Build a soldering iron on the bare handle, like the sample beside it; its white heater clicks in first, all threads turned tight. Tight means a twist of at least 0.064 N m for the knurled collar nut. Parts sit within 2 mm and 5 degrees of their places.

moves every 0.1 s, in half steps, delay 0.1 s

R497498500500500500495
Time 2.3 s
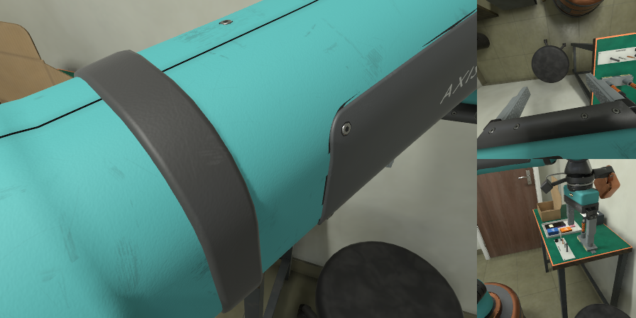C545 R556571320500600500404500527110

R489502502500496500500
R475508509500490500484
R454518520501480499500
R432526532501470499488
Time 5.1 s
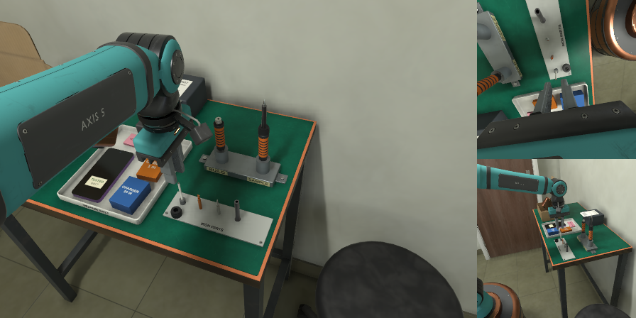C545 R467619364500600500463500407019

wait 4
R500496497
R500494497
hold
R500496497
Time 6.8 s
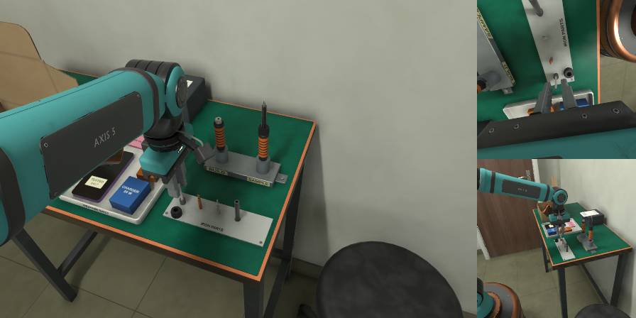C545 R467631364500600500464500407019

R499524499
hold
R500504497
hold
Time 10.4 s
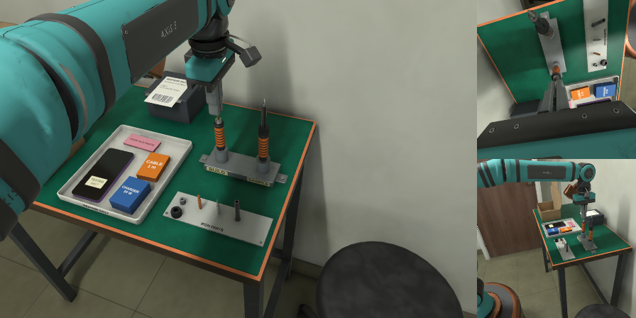C545 R487604392500600500464500407003

R499506499
hold
hold
hold
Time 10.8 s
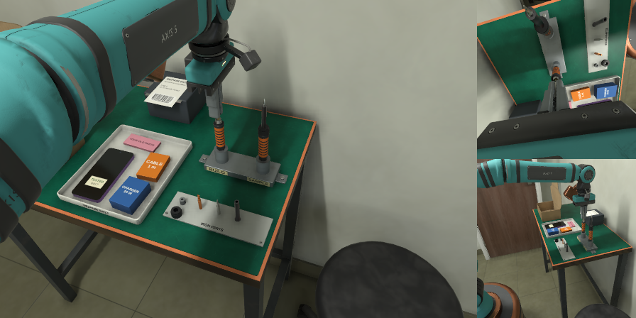C545 R487605392500600500464500407003

R500500497
R500506497
R499510499
R499510499
R499512499
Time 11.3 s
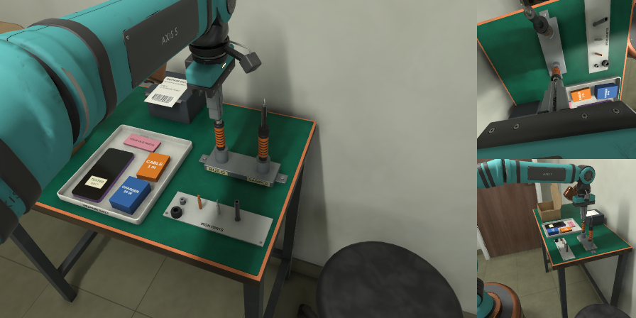C545 R487606392500600500464500407003

R500516497
R500520497
R499522499
hold
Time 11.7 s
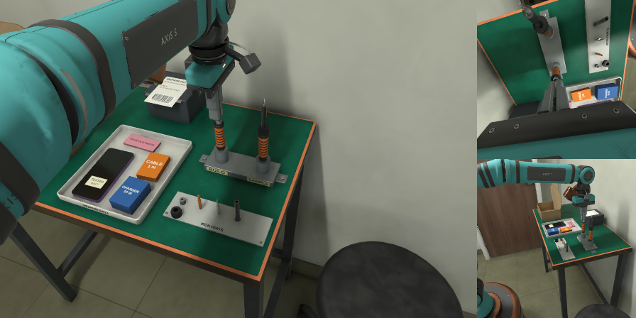C545 R487606392500600501464501407003

R500522500
R501514499
R500506497
R500498497
R500490497
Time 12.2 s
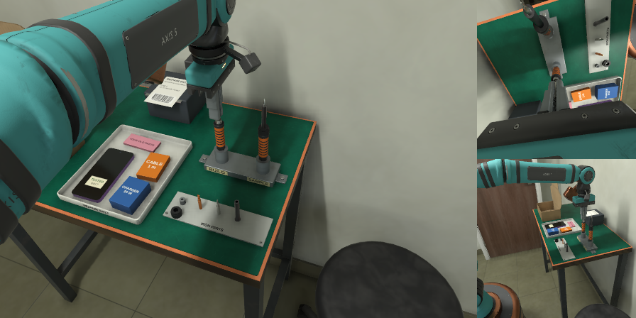C545 R487606392500600500464500407003

R500488497
hold
hold
hold
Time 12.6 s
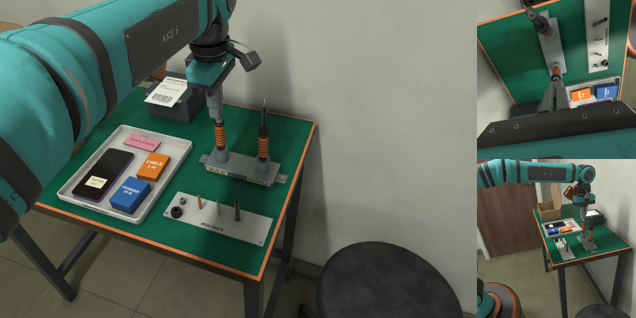C545 R487605392500600500464500407003

R499496499
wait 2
R499502499
R499506499
R499508499
R500504497500500500521
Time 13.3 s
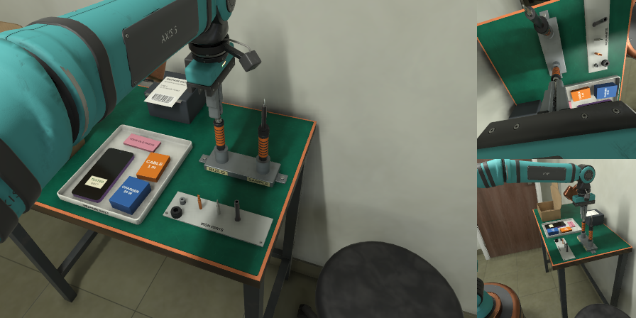C545 R487606392500600500464500407003

hold
hold
hold
R499494499
R499478499
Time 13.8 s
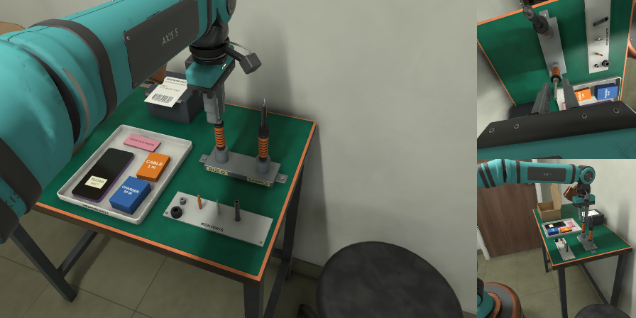C545 R487607392500600500464500407024

R499454499
R500420494
R499398484
R498416450
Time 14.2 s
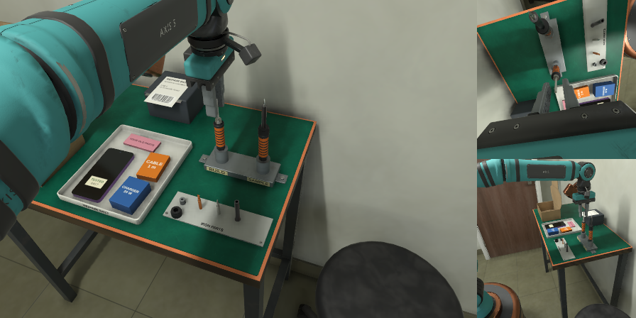C545 R487601392500600500464500407024

R497456416
R498516394
R499560391
R500594398
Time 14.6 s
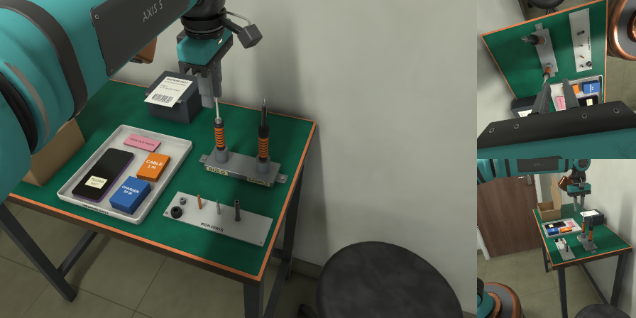C545 R486591382500600500464500407024

R499608406
R499612415
R498606426
R497590443
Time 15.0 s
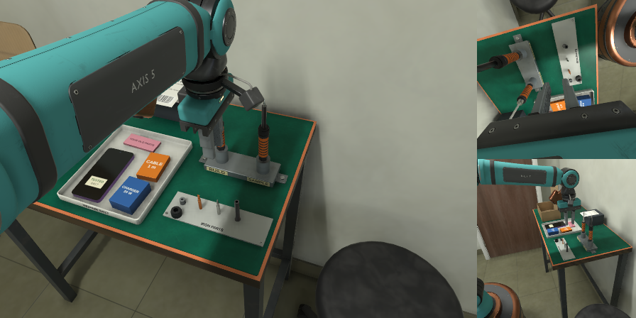C545 R486608366500600500464500407024

R498570459
R500548476
R501532486
R499516493
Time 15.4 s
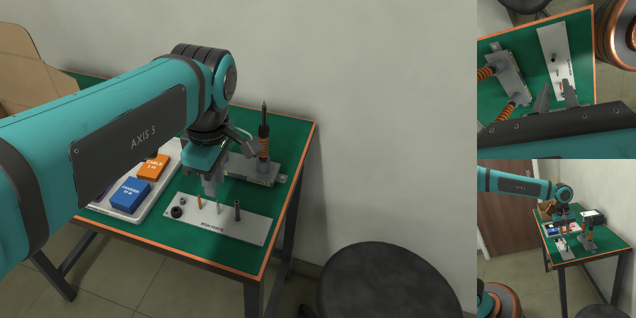C545 R486622358500600500464500407024

hold
hold
hold
R500516500
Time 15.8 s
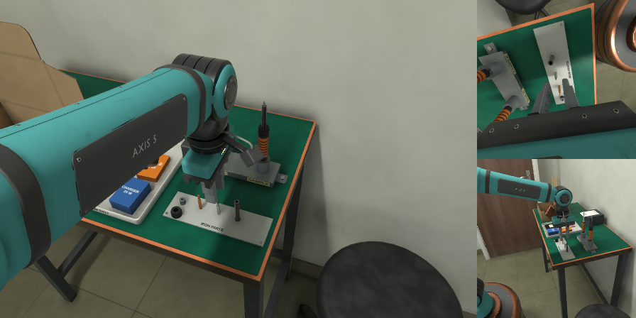C545 R486624357500600500464500407024

R500534500
R500548500
R499548499
R499538499
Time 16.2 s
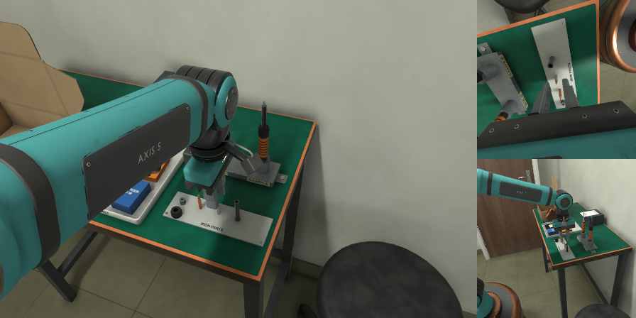C545 R486630357500600500464500407024

R499528499
R499516499
hold
hold
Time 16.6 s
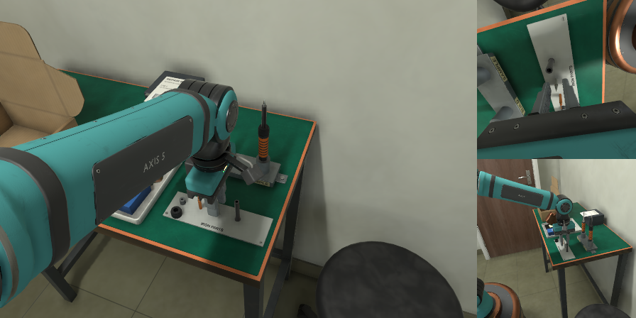C545 R486635357500600500464500407024

hold
R500498497500500500476
hold
hold
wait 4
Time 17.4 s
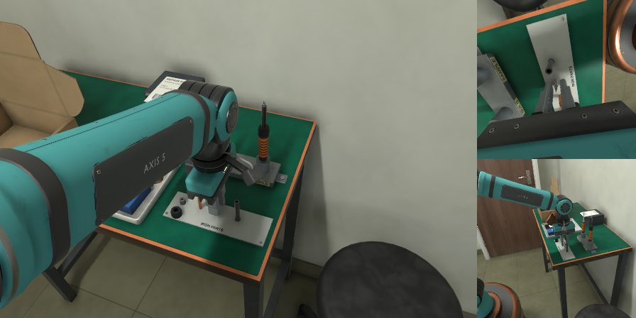C545 R486635357500600500464500407006

hold
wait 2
R499480499
R499460501
R499430514
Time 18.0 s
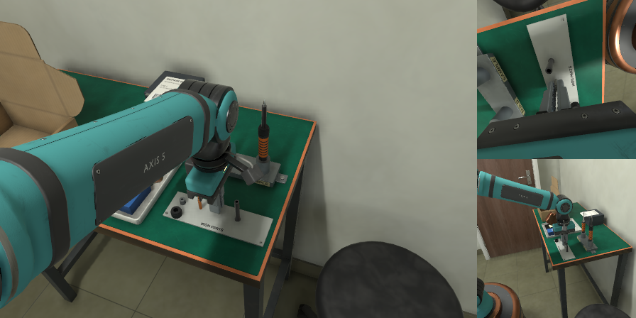C545 R486634357500600500464500407005

R500410530
R500396548
R501390564
R501390572
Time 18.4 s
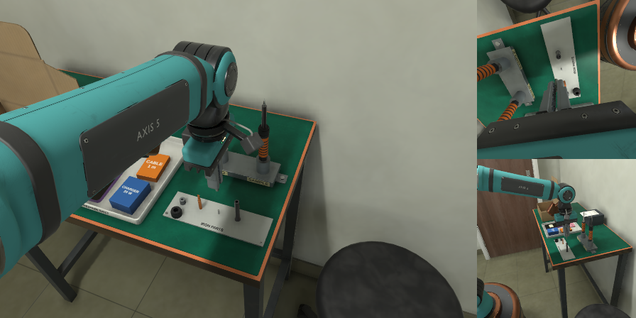C545 R486619362500600500464500407005

R502392579
R501394582
R501396585
R501404582
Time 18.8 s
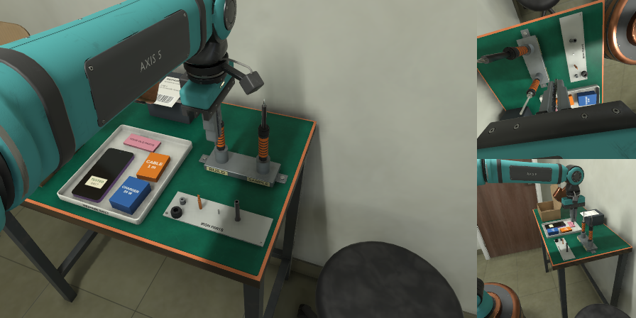C545 R487602376500600500464500407005

R500416578
R501438564
R500458551
R501482534
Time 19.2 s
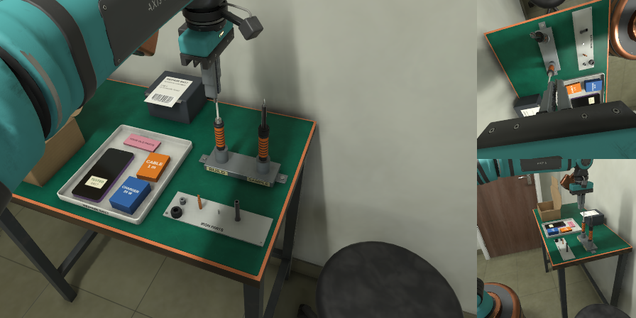C545 R487589388500600500464500407005

R500496521
hold
R500502503
hold
